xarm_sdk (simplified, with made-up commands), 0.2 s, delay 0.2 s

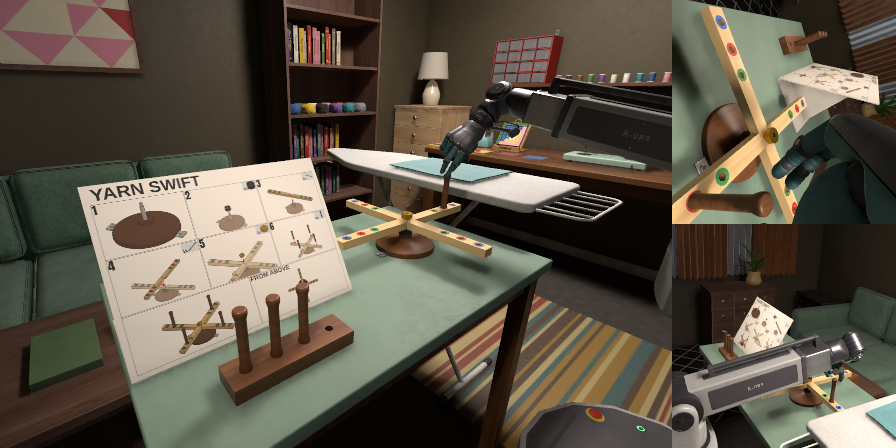R 634 67 197, 44 9 -89, -23 97 -2, 39, tips 15 20 122, 24 74 123, 7 75 123, -9 31 78, -18 32 70. Base. Camera 68 926 400, 73 -58 -36, -62 -79 0
arm.set_servo_cartesian([634.3, 67.5, 197.0, -178.9, 26.9, -166.3])
arm.set_gripper_position(359)
arm.move_thumb(15.4, 20.3, 121.9)
arm.move_index(24.0, 74.5, 122.8)
arm.move_middle(6.8, 74.9, 123.3)
arm.move_ring(-8.7, 31.3, 78.4)
arm.move_little(-18.1, 32.1, 69.7)
base.move(0.0, 0.0, 0.0)

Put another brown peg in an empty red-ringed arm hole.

arm.set_servo_cartesian([613.8, 129.2, 217.6, -179.3, 26.7, -162.4])
arm.move_thumb(15.4, 19.9, 121.9)
arm.move_index(24.0, 75.2, 123.2)
arm.move_middle(6.8, 75.0, 123.3)
arm.move_ring(-8.8, 31.3, 77.6)
arm.move_little(-17.9, 32.3, 70.2)
base.move(0.0, -0.1, 0.0)
